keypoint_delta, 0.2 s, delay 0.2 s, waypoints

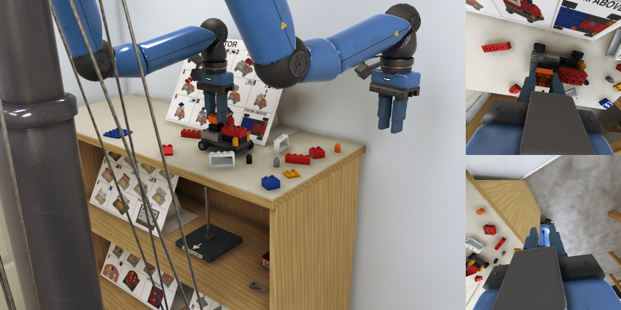R 344 326 999, 0 100 0, 56 0 -83, 24. L -56 365 1241, -1 100 0, 76 1 -65, 30. Base. Camera 458, -1 36 93, 100 3 0

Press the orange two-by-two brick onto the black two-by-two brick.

R500499500 L499501500478500519525500480 B500500500
